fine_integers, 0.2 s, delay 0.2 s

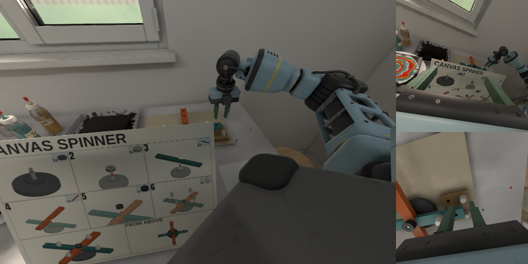R 477 -457 92, 1 0 -100, -57 -82 0, 33. L 432 125 351, 57 -72 -40, -70 -68 21, 110. Base. Head -43 43. Camera 201 -58 430, 53 -51 -68, -69 -73 0
47677,-45693,9213,-29975,9298,-81,3338,43190,12524,35086,21017,-7298,12400,11000,0,0,0,-7588,7441

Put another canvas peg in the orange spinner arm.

47702,-46057,8078,-30007,9283,62,3338,43192,12556,35089,21016,-7296,12402,11000,-15,6,0,-7583,7440
